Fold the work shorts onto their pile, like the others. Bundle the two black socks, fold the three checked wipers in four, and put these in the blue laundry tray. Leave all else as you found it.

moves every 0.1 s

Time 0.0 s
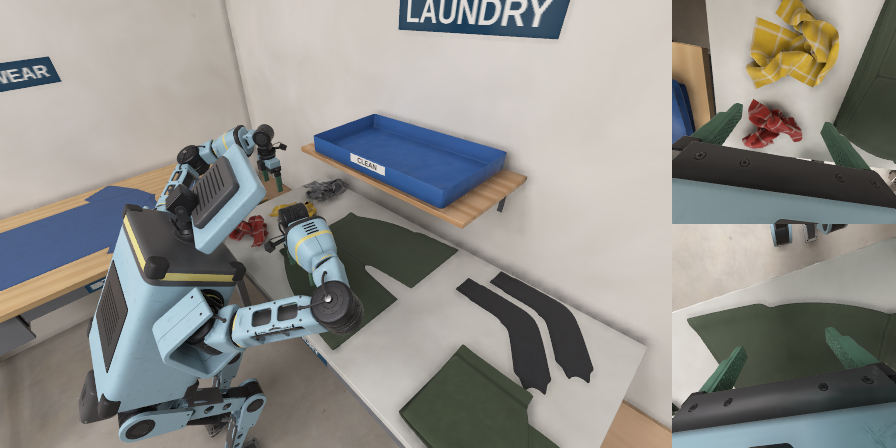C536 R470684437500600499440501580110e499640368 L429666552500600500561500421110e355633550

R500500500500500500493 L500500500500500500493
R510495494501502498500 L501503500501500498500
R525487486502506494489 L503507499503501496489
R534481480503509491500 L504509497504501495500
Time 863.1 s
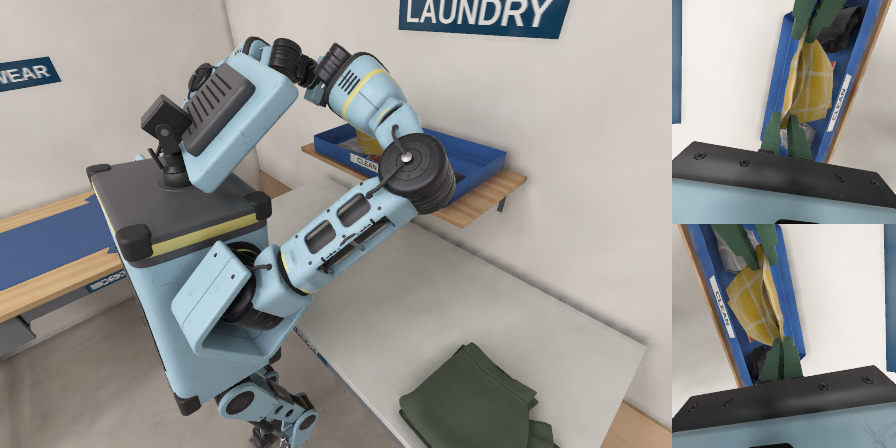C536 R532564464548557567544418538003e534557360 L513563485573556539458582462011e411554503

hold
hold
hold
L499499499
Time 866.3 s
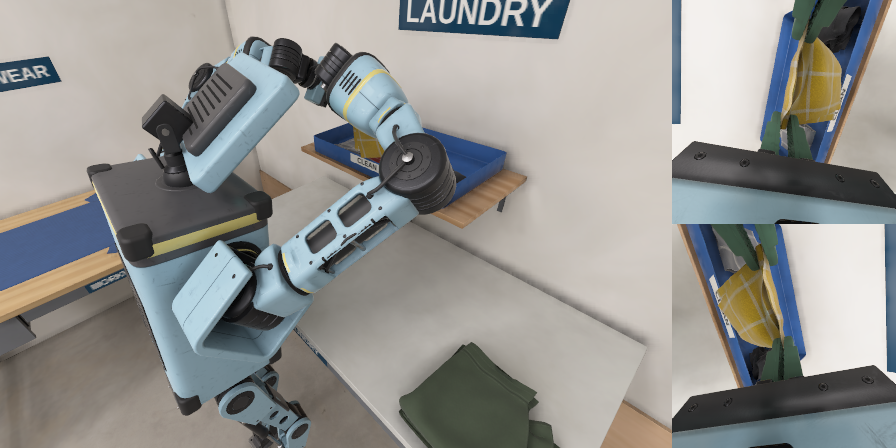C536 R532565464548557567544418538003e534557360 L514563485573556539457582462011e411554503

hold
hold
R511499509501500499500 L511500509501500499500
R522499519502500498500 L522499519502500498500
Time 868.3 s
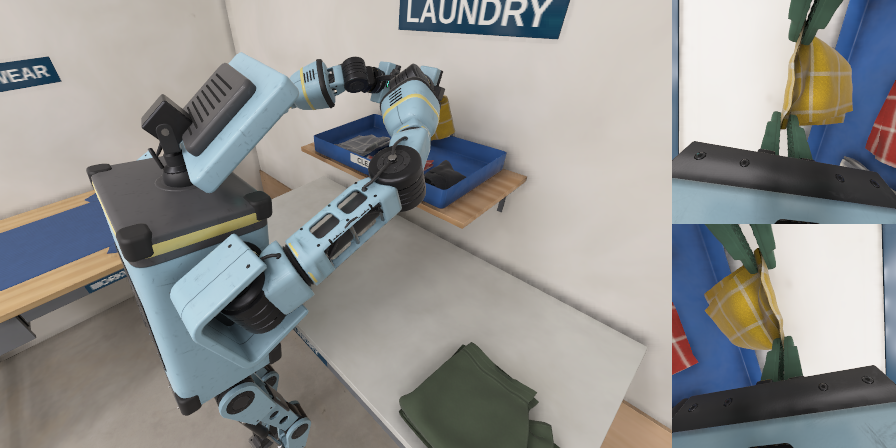C536 R579571501556535575526406524003e531573387 L560570522582535546473594477011e441571493

R514506512503500497500 L513507512502500498500
R513507512502500498500 L513507511502500498500
R512508511502501498500 L512507510502500497500
R510507510503500498500 L511507509502500497500
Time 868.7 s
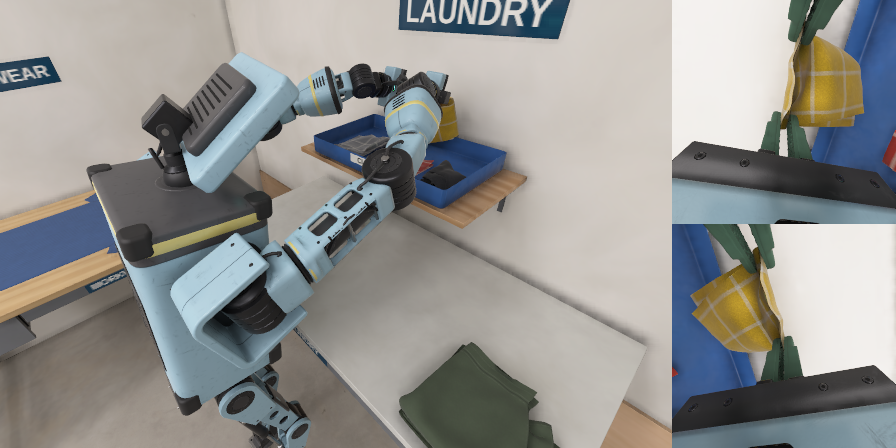C536 R585574506558531576524405521003e528577394 L566573527583530547477595479011e446576490

R508508508503500497500 L509508508502500498500
R507507505 L507507506502500498500
R504504503501500498500 L504505503
hold
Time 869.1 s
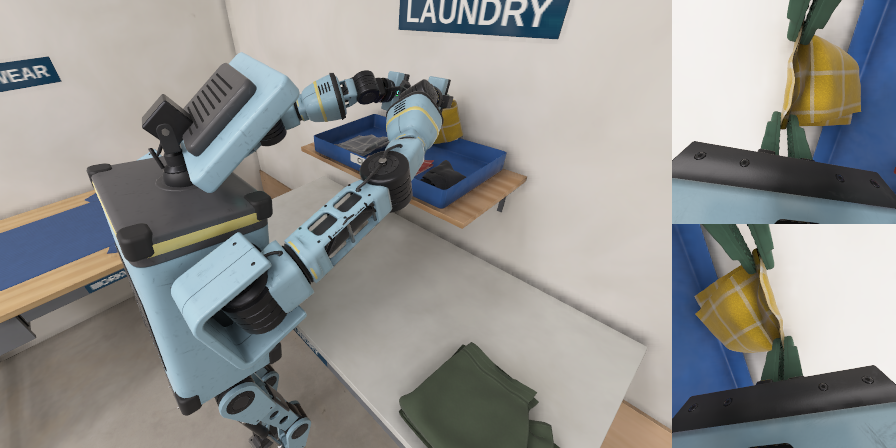C536 R587577508558527576521404519003e527580396 L569576529584528547479596481011e450579487

hold
hold
hold
L500500500
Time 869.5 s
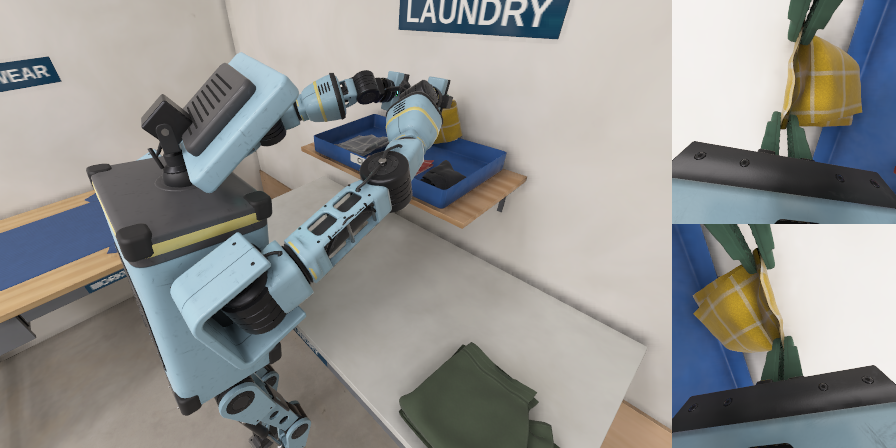C536 R587577508558527577520404518003e527580396 L569576529584528547479596481011e450579487

hold
hold
hold
hold
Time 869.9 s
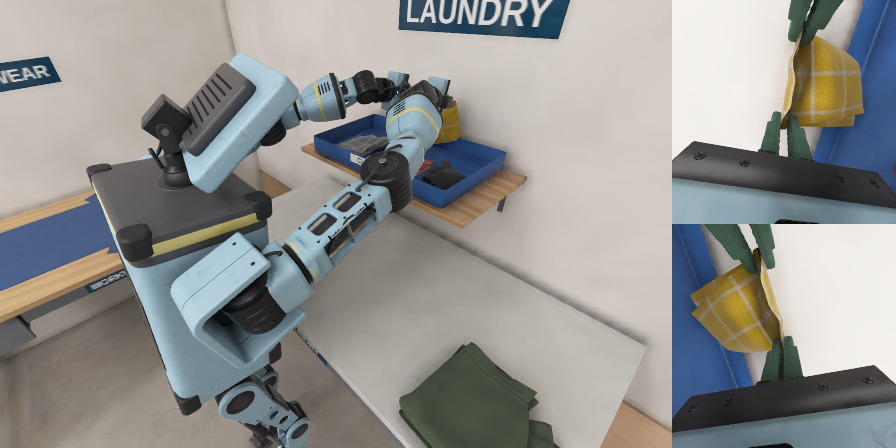C536 R587577508558527577520404519003e527580396 L569575529584528547479596481011e449579487

hold
R500506500500500501500 L499506499
R499513499499500502500 L498512499499499501500
R498515498498500502500 L497515498499499502500
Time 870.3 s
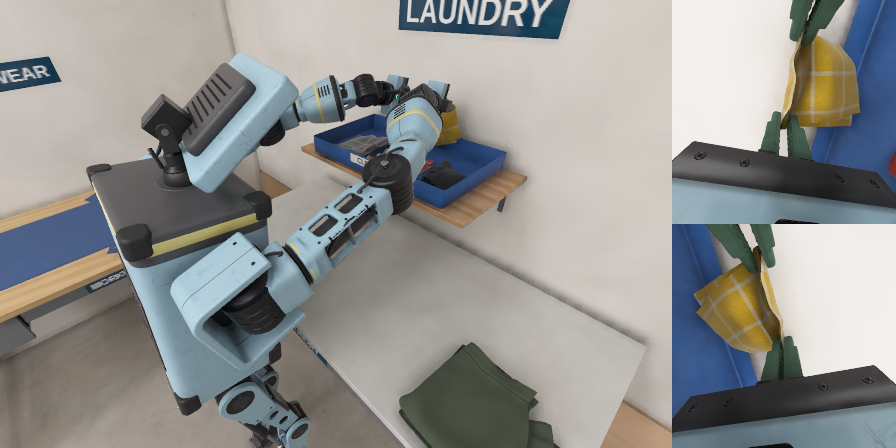C536 R587581507558529576522405520003e528581396 L568579529583529548478596480011e449580489

R497512497498500502500 L496513496498500502500
R495511495497500504500 L494512495496500504500
R492512494495500506500 L493512494495500506500
R491511493494500506500 L492511492495500507500
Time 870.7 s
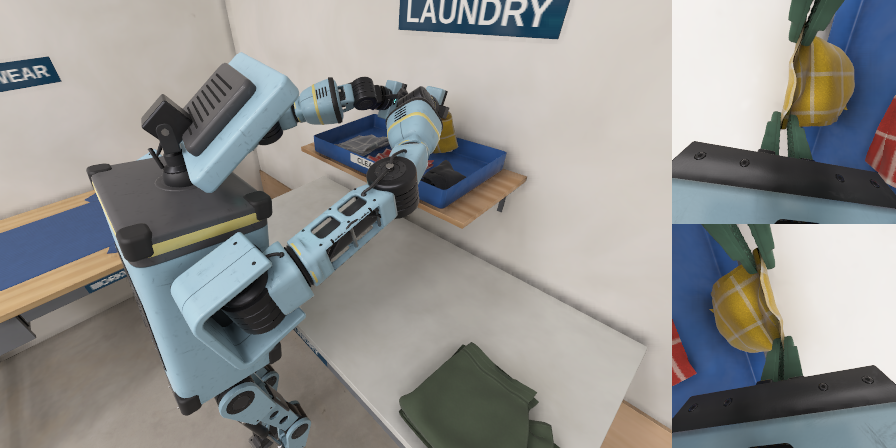C536 R584586505556537574529408525003e530581393 L565584526581537546472593475011e446580492

R491510491494500506500 L490510492494500507500e494494504
R491510492494500507500 L490510492494500506500e494494504
R491510492494500506500 L491510492494500506500e495496504
R491510492494500506500 L491510492494500506500e496498503
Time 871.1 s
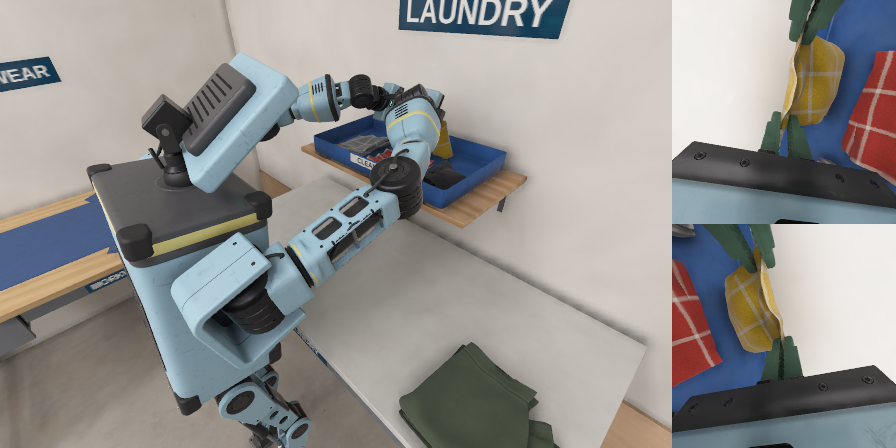C536 R580589502552547571536412531003e531580391 L562588523577546543465588468011e444578494

R491511492494500506500 L491511492494500507500
R491508492495500506500 L491508492495500506500
R490511492495500506500 L491511491495501506500
R490511492494500506500 L491511491495500506500
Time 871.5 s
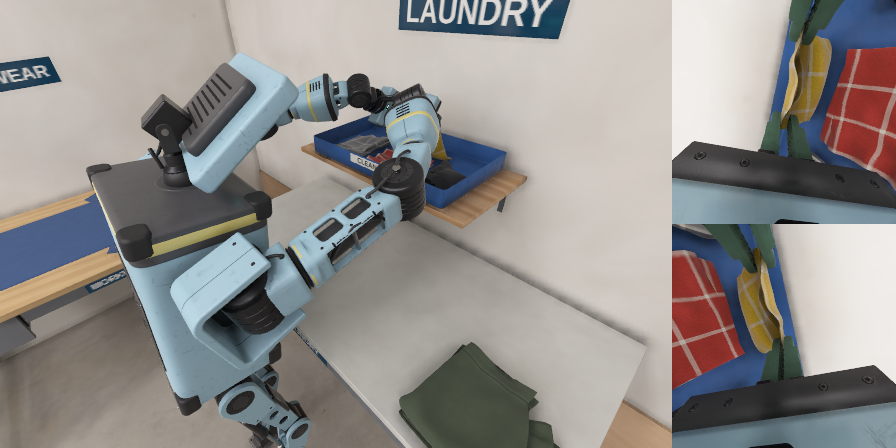C536 R576595498547558566545420539003e532580389 L557593519572558538455581461011e443578495

R491509492494499506500 L490509492495500506500
R491510492494499506500 L490509492494500506500
R491511492494500506500 L491510493494500506500
R491511492495500506500 L492511492494500507500
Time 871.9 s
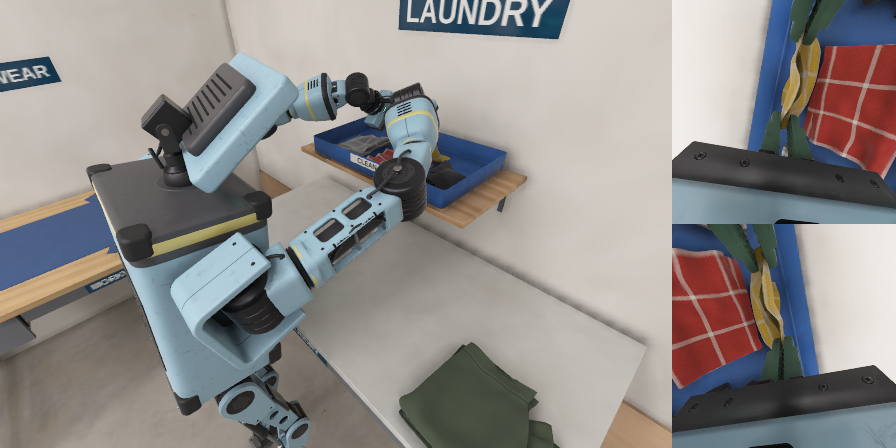C536 R571599495541568561552428546003e533580389 L553597516566567533449573455011e442578496

R492510492495500506500 L492510492495500506500
R496506495 L495506495497500503500
R498502499
hold
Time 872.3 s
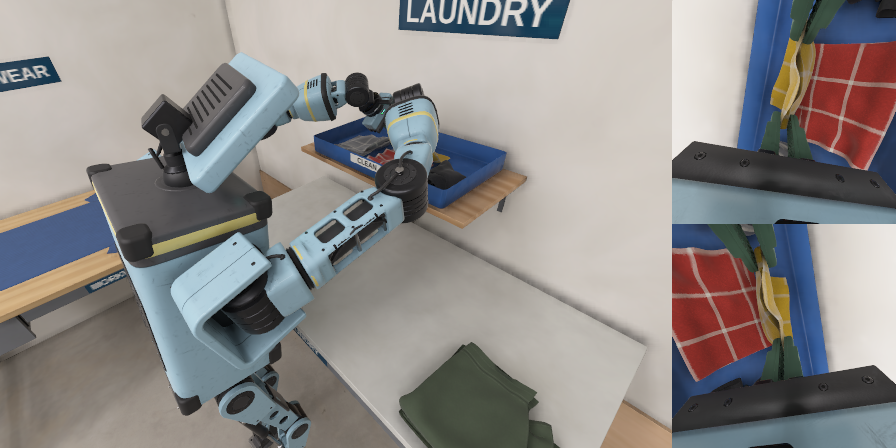C536 R570601493538571559555431548003e533580388 L551599514563571530446569452011e441578496

L500500500
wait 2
R497504498497500503500 L497504497498500503500
R494508495495500505500 L495509495496501505500
R493510494495500506500 L494511494495501506500
